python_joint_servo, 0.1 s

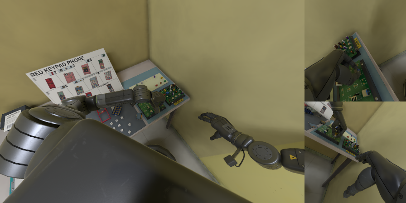R joints -66 131 17 134 -42 -33 127, 330 -148 905, 19 23 -95, 63 72 30, 96, tips 15 -12 123, 21 106 124, 4 106 125, -13 107 122, -28 104 102. L joints 23 46 -49 123 28 -65 32, 374 137 845, 0 -1 -100, -88 48 0, 1, tips 14 -36 124, 16 -57 125, 6 -45 62, -10 -42 56, -22 -42 51. Torso joints 346. Base. Head 26 57. Camera 58 30 1424, 48 24 -85, 44 -90 0
right.servo_j([-1.158, 2.282, 0.288, 2.336, -0.735, -0.572, 2.213])
right.gripper.move(0.096)
right.move_thumb(0.015, -0.012, 0.123)
right.move_index(0.021, 0.106, 0.124)
right.move_middle(0.004, 0.106, 0.125)
right.move_ring(-0.013, 0.107, 0.122)
right.move_little(-0.028, 0.104, 0.102)
left.servo_j([0.397, 0.804, -0.862, 2.155, 0.490, -1.139, 0.559])
left.gripper.move(0.001)
left.move_thumb(0.014, -0.036, 0.124)
left.move_index(0.016, -0.057, 0.125)
left.move_middle(0.006, -0.045, 0.062)
left.move_ring(-0.010, -0.042, 0.056)
left.move_little(-0.022, -0.042, 0.051)
torso.move(0.346)
base.move(0.000, 0.000, 0.000)
head.move(0.450, 0.999)

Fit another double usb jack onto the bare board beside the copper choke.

left.servo_j([0.361, 0.799, -0.845, 2.160, 0.439, -1.128, 0.615])
left.gripper.move(0.000)
left.move_thumb(0.021, -0.071, 0.105)
left.move_index(0.024, -0.022, 0.105)
left.move_ring(-0.010, -0.042, 0.057)
